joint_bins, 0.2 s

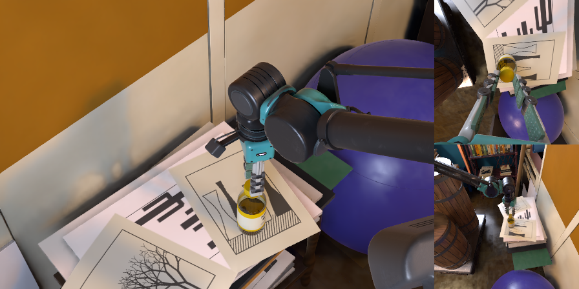R joints -99 42 124 0 90 123, 94 679 789, 0 0 -100, 40 92 0, 31. Camera -405 69 1937, 34 50 -80, 81 -58 -2

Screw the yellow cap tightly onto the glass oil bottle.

128 128 128 128 128 128 42
